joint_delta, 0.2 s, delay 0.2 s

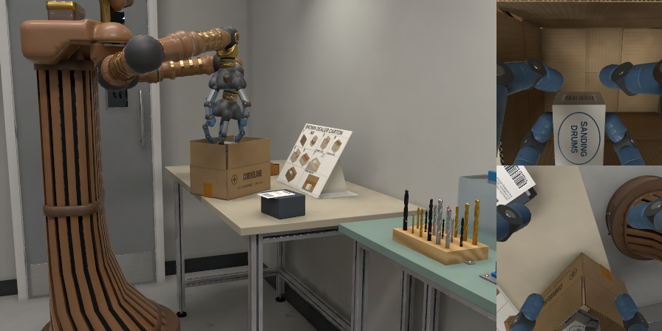R joints 79 95 -74 132 104 -99 -73, 479 -363 329, 0 0 -100, -61 80 0, 132, tips 0 -76 179, 75 0 179, 0 76 179, -75 0 179. L joints 13 97 -96 109 106 -93 3, 482 -58 219, -18 19 -96, 5 98 19, 66, tips 0 41 176, 36 0 174, 5 -45 177, -44 5 177. Torso joints 375. Base. Camera 285 -2208 467, 14 98 -16, 99 -14 0

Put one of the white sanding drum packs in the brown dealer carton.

R501501500500501501500501t500500500i500500500m500500500r499500500 L490437423490416557499485t500500500i500500500m495509497r509495497 B500500500
